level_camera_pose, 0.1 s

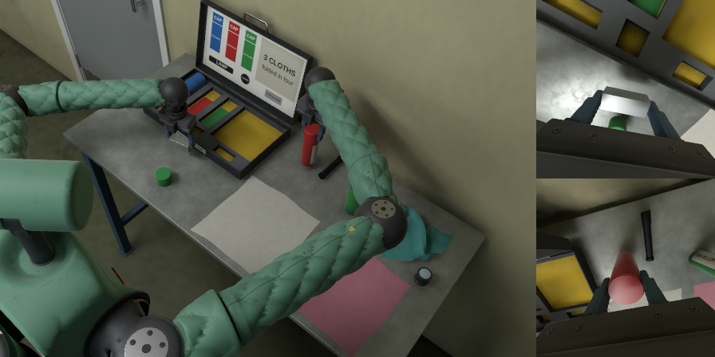R 180 1163 1083, 0 100 0, 76 0 -64, 49. L -243 1234 1104, 0 100 0, 89 0 -46, 76. Base. Camera 1317, 3 79 61, 100 -3 0
R545791521500600500576500436049 L439808526500600500589500454076 B500500500

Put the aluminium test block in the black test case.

R545791521500600500576500435043 L448806526500600501586501449070
